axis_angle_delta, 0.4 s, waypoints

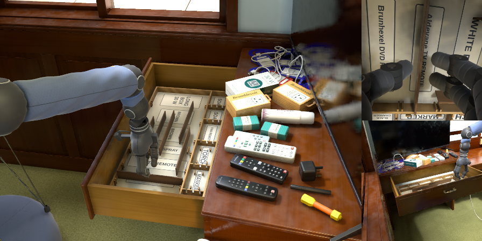R 746 -298 764, 3 9 -100, 28 96 9, 22, tips 0 -23 177, 15 22 178, -15 22 178. Base. Camera 807 -1457 1823, 4 79 -61, 99 -10 -7

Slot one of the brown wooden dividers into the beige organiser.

position: 0.1 0.2 -4.1; rotation: 0.24 -0.15 -0.96 2.6; gripper: 2.2; thumb: 0.0 0.0 0.0; index: 0.0 0.0 0.0; middle: 0.0 0.0 0.0
base: 0.0 0.0 0.0
